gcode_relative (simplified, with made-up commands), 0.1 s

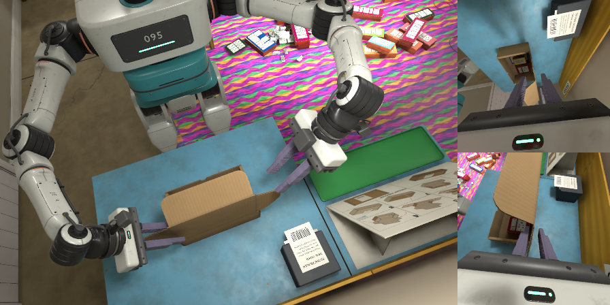R 607 -97 166, -4 61 -79, 100 3 -2, 25. L 588 178 269, 8 -57 -82, 100 4 7, 40. Base. Camera 811 48 917, -45 6 -89, 30 95 -9

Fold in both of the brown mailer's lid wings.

T1 G91 G1 X0.6 Y-12.1 Z2.8 A-4.0 B0.0 C0.2 S24.5
T2 G91 G1 X3.7 Y2.7 Z-13.8 A2.3 B0.5 C-0.1 S40.0
